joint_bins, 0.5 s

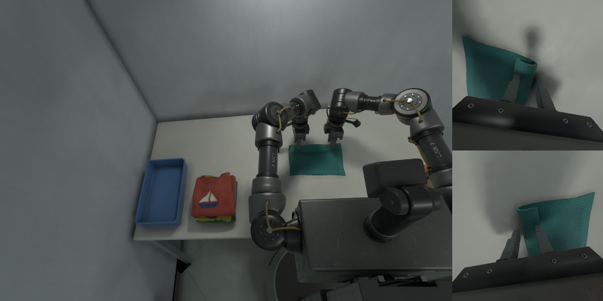R joints 102 0 -124 68 -66 32 70, 571 -79 33, -17 0 -99, -99 2 17, 32. L joints 101 -1 -124 65 -68 33 65, 578 81 33, -17 1 -99, 98 -2 -17, 32. Torso joints 634. Base. Camera -127 278 1074, 55 13 -83, 1 -99 -14

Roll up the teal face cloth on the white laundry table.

123 127 126 124 130 125 127 75 123 127 127 125 130 125 127 74 128 128 128 128
